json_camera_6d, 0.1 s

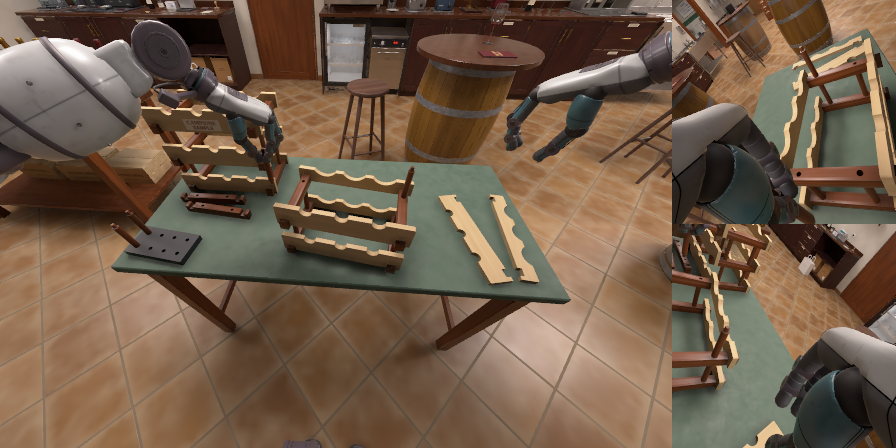R 399 -160 470, 0 64 77, -58 -63 52, 31, tips 21 32 153, 29 83 154, 5 84 155. L -186 -177 581, 2 62 78, -95 26 -18, 1, tips 22 -46 153, 29 -64 154, 5 -72 154. Base. Head 5 50. Camera 592, 0 -64 -77
{"right": {"position": [0.399, -0.160, 0.470], "rotation": [-0.818, 0.442, -0.369, -0.576, -0.627, 0.524], "gripper": 0.031, "thumb": [0.021, 0.032, 0.153], "index": [0.029, 0.083, 0.154], "middle": [0.005, 0.084, 0.155]}, "left": {"position": [-0.186, -0.177, 0.581], "rotation": [0.318, 0.738, -0.595, -0.948, 0.264, -0.180], "gripper": 0.001, "thumb": [0.022, -0.046, 0.153], "index": [0.029, -0.064, 0.154], "middle": [0.005, -0.072, 0.154]}, "base": [0.000, 0.000, 0.000], "head": [0.084, 0.874]}

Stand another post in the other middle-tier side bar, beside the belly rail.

{"right": {"position": [0.399, -0.160, 0.470], "rotation": [-0.818, 0.441, -0.370, -0.576, -0.628, 0.523], "gripper": 0.031, "thumb": [0.022, 0.032, 0.153], "index": [0.029, 0.083, 0.154], "middle": [0.005, 0.084, 0.155]}, "left": {"position": [-0.137, -0.199, 0.581], "rotation": [0.209, 0.766, -0.608, -0.978, 0.181, -0.108], "gripper": 0.000, "thumb": [0.021, -0.058, 0.149], "index": [0.030, -0.059, 0.152], "middle": [0.006, -0.062, 0.150]}, "base": [0.000, 0.000, 0.000], "head": [0.082, 0.873]}
